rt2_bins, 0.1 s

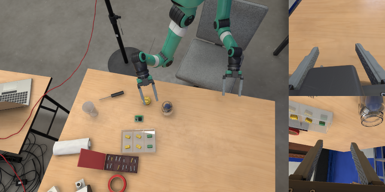R 95 -563 178, 65 -40 -64, 52 85 0, 60. L 400 -191 72, 53 -69 -50, -79 -61 0, 80. Base. Camera 413 -824 1182, -33 24 -91, 73 67 -9

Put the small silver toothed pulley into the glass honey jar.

1 128 128 128 128 128 128 63 128 128 128 128 128 128 0 128 128 128
